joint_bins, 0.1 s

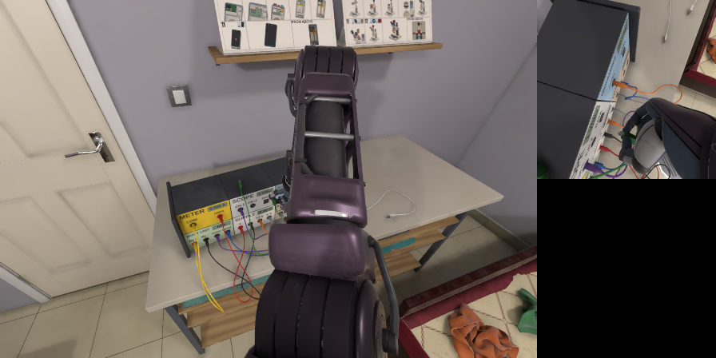R joints 155 56 121 102 -113 -16 18, 278 -557 996, 78 17 -60, -50 -40 -77, 0, tips 10 31 91, 16 46 93, 5 38 52, -8 36 47, -19 35 43. Torso joints 772. Base. Head -66 39. Camera 84 -82 1504, 31 -71 -63, -92 -40 0

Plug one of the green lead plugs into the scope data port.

145 130 129 134 133 157 112 0 128 128 128 128 128 128 128 128 128 128 128 128 128 128 128 128 128 128 128 128 128
